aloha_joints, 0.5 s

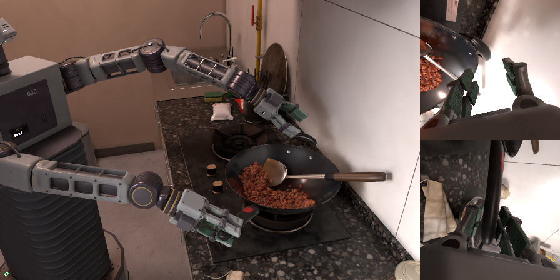R joints 93 7 -105 36 -89 20 -69, 959 -37 189, 83 34 -45, 45 6 89, 33. L joints 108 36 -120 51 74 -38 21, 919 466 245, 79 27 -55, -3 92 40, 62. Torso joints 260. Camera 1324 -643 867, -49 71 -51, 84 55 -3
[1.881, 0.627, -2.099, 0.883, 1.283, -0.670, 0.369, 0.55, 1.618, 0.127, -1.836, 0.621, -1.555, 0.354, -1.212, 0.29, 0.260]

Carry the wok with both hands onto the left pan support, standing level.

[1.712, 0.504, -2.000, 0.555, 1.423, -0.583, 0.141, 0.55, 1.618, 0.124, -1.845, 0.616, -1.567, 0.340, -1.157, 0.21, 0.260]
